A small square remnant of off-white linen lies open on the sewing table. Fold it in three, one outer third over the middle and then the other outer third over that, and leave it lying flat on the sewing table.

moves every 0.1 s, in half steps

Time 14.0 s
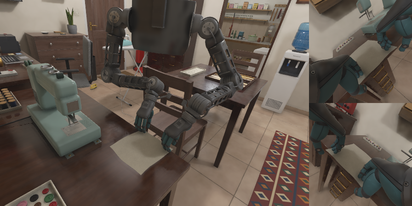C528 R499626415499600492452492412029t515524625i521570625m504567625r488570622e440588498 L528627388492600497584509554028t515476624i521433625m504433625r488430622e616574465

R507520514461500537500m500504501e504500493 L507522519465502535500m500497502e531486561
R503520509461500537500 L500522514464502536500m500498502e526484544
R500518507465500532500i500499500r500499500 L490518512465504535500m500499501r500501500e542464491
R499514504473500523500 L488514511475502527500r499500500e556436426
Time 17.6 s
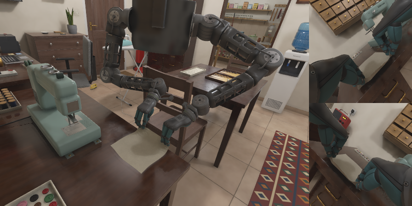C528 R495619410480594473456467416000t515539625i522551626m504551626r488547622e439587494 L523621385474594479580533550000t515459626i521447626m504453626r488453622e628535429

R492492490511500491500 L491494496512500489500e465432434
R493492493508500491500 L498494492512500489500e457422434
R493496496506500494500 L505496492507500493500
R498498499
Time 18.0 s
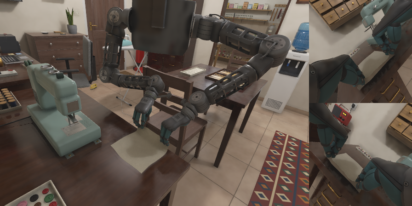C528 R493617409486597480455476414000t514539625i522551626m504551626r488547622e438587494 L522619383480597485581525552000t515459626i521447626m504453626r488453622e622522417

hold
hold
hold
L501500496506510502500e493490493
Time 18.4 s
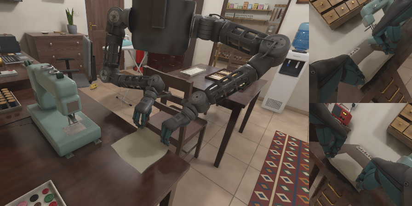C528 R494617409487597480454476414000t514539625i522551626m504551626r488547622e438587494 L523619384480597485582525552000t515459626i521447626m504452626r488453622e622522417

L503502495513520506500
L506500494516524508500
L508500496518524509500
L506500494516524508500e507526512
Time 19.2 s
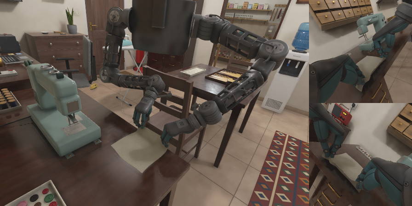C528 R494617409487597480454476414000t514539625i522551626m504551626r488547622e438587494 L523619383470595509590526534000t515458626i521446627m504452626r488453622e623527420

hold
hold
Le504510508
Le509520515
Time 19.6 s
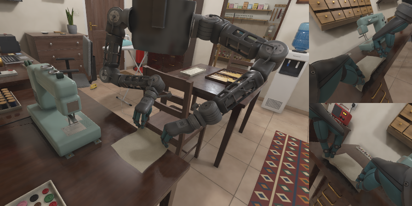C528 R494617409487597480454476414000t514539625i522551626m504551626r488547622e438587494 L523619383470595509590526535000t515458626i521446627m504452626r488453622e623528420

L504502498e510524518
Le508524517
L502500497e510526521
L502500497498500499500e509530523
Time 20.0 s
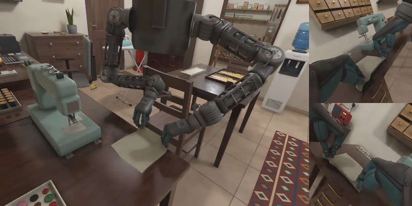C528 R494617409487597480454476414000t514539625i522551626m504551626r488547622e438587494 L523619383469595509590526534000t515458626i521446627m504452626r488453622e625533424

Le508532524
Le507534526
L505500496e506534528
Le503536528
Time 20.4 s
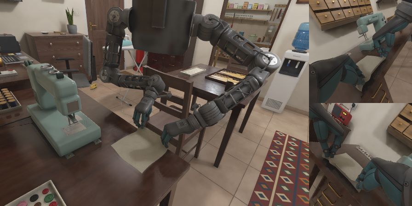C528 R494617409487597480454476414000t514539625i522551626m504551626r488547622e438587494 L523619383469595509590526534000t515458626i521446627m504452626r488453622e626540429

L502500497e502538530
L502500497498498499500e499540531
Le498540532
L503498495e495542533
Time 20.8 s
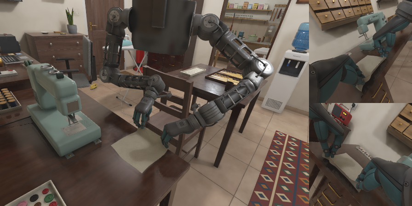C528 R494617409487597480454476414000t514539625i522551626m504551626r488547622e438587494 L523619383469595509590526535000t515458626i521446627m504452626r488453622e626548436

Le491546535
Le487548537
Le482550541
L505500496e477552542
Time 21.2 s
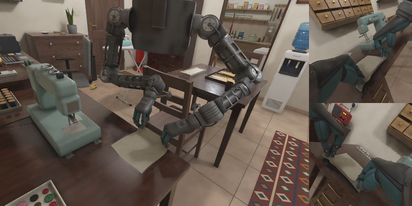C528 R494617409487597480454476414000t514539625i522551626m504551626r488547622e438587494 L522619384469595509590526534000t515458626i521446627m504452626r488453622e623559443

Le475548538
L505500496
hold
hold
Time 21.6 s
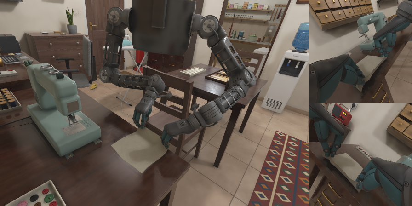C528 R494617409487597480454476414000t514539625i522551626m504551626r488547622e438587494 L523619383469595509590526534000t515458626i521446627m504452626r488453622e620565448

hold
hold
R486496488516500487500 L493494486506490480500e486498474
R473490472532500473500e488494485 L480488472515480459500
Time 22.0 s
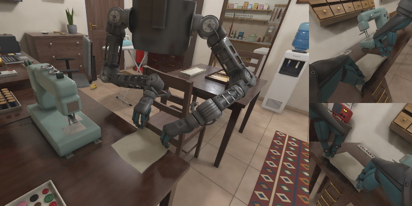C528 R493617408494599488453486413000t514539625i522551626m504551626r488547622e438587493 L522619383478597512591516539000t515458626i521446627m504452626r488453622e619565446

R465490462536500466500e487492480 L471486460515478452500
R464496464536500466500 L473492461516480451500
R468506472539500466500e492492473 L479504467514482449500
R472514474539498466500e477484459 L480510468516486451500
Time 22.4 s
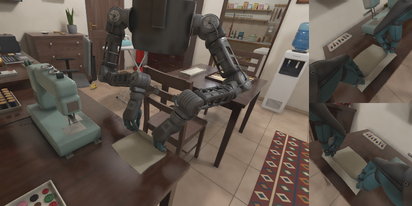C528 R487617401519597515454522414000t515540625i522552626m504551626r488547622e436585488 L516619377510597524584479550000t515458626i521446627m504453626r488453622e605565432

R473518472538498468500e463476451 L480516468522492455500
R473524475538500468500e458472451 L482522469531496460500
R479530484539500466500e470474459 L489530476536498464500
R485532490535500468500t501515495e488484471 L495530485535500465500
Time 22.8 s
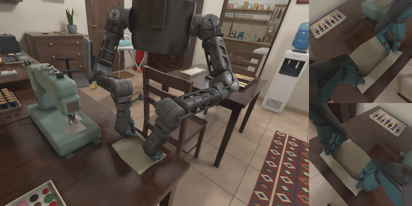C528 R484622398542582540464555425000t515540625i523552626m504551626r488547622e430580478 L513624373535582546573446542000t515458626i521446627m504453626r488453622e583562420

R489520495519500482500t501511496i498492497m500498498r500502500 L498516489t500488496i499510496m500501498r500498500
R491506496503500495500t500504498i498499498m500502499r500506500 L499504490502500494500t500495498i500506498m500498499r500496500
R492496497494500506500t500496499i499505499m500507500r500511500 L504500493492500504500t500506499i500494500m500489500r500492500
R491494496488500511500t500497499m500506500r500508500 L503496492489500509500t499502499i499503498m500495500r500495500
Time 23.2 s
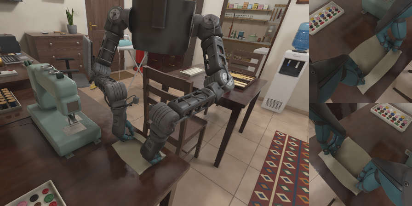C528 R482623397544580541465557426001t515539624i521555625m504555625r488555622e429579476 L512624371537580547571443541000t516459625i522443627m504447625r488447622e576560417

R492494497484500513500t499491500i500509499m501510501r500508500 L500494493487502513500t499511498i499494498m500487500r500492499
R496494499483500515500t500494500i500507500m500506500r500506500 L498494496483502515500t499505500i500498499m500496500r500495500
R499496502482500517500t500493500i500507500m500506500r500507500 L502498501482500517500t500509500i500491500m500492500r500491500
R504498505481500518500t500495500i500505500m500505500r500507500 L504500505480500520500r500493501
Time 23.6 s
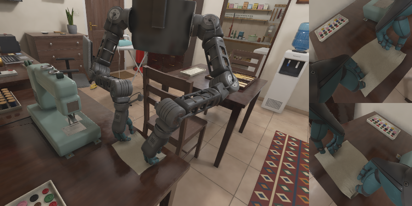C528 R481622396533589530459543419017t515531624i521563625m504563625r488563622e427579478 L511624370528589536577457547014t515468625i521439625m504439625r488439621e584562420

R510500507475500524500t500495500i500504500 L506502509474500526500t500506500i500494500m500494500r500493500
R517502511469500530500t500496500i500504500m500504500r500505500 L508504517469500530500t500504500i500496500r500495500
R519504510466500530500r500503500 L507506522469500530500t500503500i500497500m500497500
R518508509468500527500m500502500 L506508520470500528500t500502500r500498500
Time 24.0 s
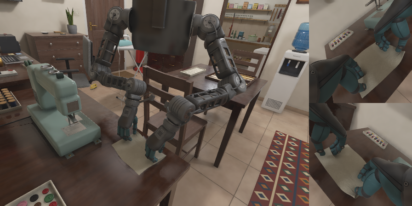C528 R484623397513599508453514413026t515527624i521568625m504567625r488568622e427581481 L512625373508599514583486554024t515472624i521433625m504434625r488433622e598567430

R509510504477500521500 L502508511476500522500
R505510503483500515500 L501510506485500516500
R502508501489500509500 L500510500491502511500
R500508500493500507500 L500508500493502507500
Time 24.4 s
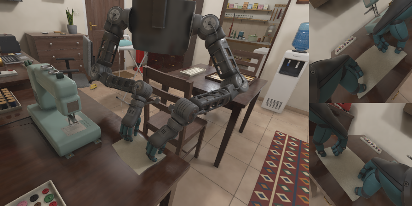C528 R484625397502600497453499412027t515526624i521568625m504568625r488569622e428582483 L512627373497600503584502554025t515473624i521433625m504433625r488432622e605569437

R500502500 L502500501
R499494502 L502494501t500503500i500497500m500497500r500497500
R497480498 L500480500
R496464495 L501464498t500505500i500495500m500495500r500495500
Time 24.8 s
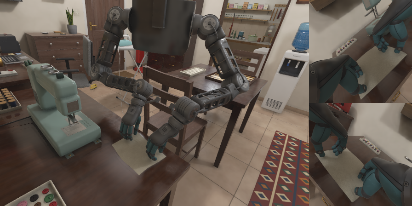C528 R484622397501600496453497412027t515526624i521568625m504568625r488569622e428582483 L512624373496600501584503554030t515476624i521430625m504431625r488430622e607568438

R496458495e492492487 L502458497m500496500
R498462496 L503464499500498500500
R497478498 L502478501
L502494501500500500500
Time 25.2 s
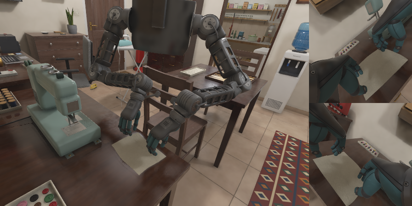C528 R483616396501600496453497412027t515526624i521568625m504568625r488569622e427580481 L513617373496600501584503555036t515479624i521428625m504427625r488427622e608566437

hold
hold
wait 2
R499496509 L498500503500508500500t500502500i500499500m500499500r500498500
R495494518t500499500 L494500506500516500500t500504500i500496500m500496500r500496500
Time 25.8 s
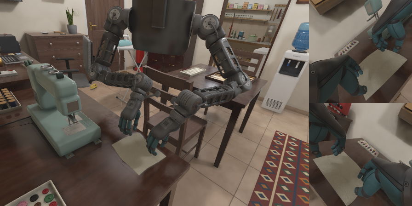C528 R483615397501600496453497412027t515526624i521568625m504568625r488569622e427581481 L513617373496600501585503553037t515479624i521427625m504427625r488427622e608566436

R490492529 L495500508500522500500
R487488537m500501500 L493502510501528498500t500505500i500495500m500495500r500496500
R483486544501500498500 L492502512501536498500t500504500i500496500m500496500r500496500
R483484548i500501500r500501500 L488502514500542500500t500505500i500496500m500496500r500495500
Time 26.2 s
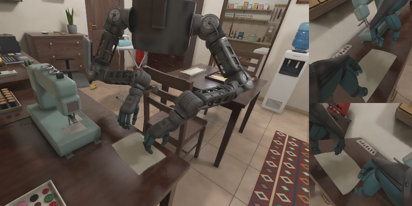C528 R481613405502600496453498412028t515525624i521568625m504569625r488569622e423581487 L511617375497600502594503534047t515484624i521422625m504422626r488422622e608564433

R482484553 L487502513498546499500t500506500i500495500m500495500r500494500
R481482554t500499500e469494530 L488502511499550497500i500495500
R482482553 L486502510501552498500t500507500i500493500m500493500r500493500
R481484550503500499500m500501500 L483502508500554500500m500495500r500496500
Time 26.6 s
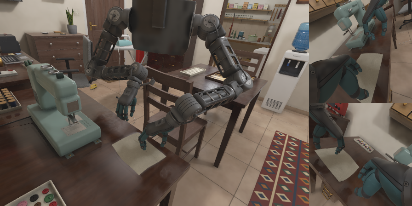C528 R477609416502600496453498412029t515525624i521569625m504569625r488570622e416580494 L508618378498600502600502498059t514490624i521416626m504416626r488415622e603562428

R485486545 L481502507498554499500t501508500i500492500m500492500r500492500
R488488540 L479502503498554499500i500495500m500495500r500495500
R489490531 L476502501499554497500t500508500i500492500m500492500r500492500
R493492522 L473504501499554497500
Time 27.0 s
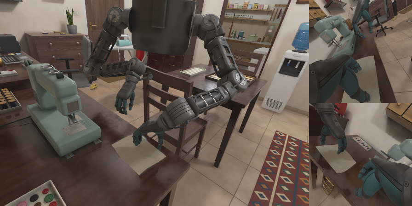C528 R474606425503600497453499412030t515525624i521569625m504570625r488570622e412579500 L504619379499600502591502458075t515498625i521408626m504408626r487407622e592561421

R495496511 L473504501500550500500t500508500i500493500m500492500r500492500
L474504500500548500500t500506500i500495500
R500500500 L474504500498544499500t500506500i500495500m500494500r500494500
L472504499500538500500t500505499i500495499m500494500r500494500
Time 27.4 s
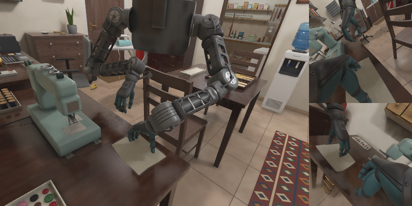C528 R474606427503600497453499412030t515525624i521569625m504570625r488570622e411579501 L498620379499600501570502429092t515507624i521400626m504400626r487399622e578559416

L477506499500532500500
L481506500500526500500t500503499i500497499
L487508501498518499500
L490510501498510499500
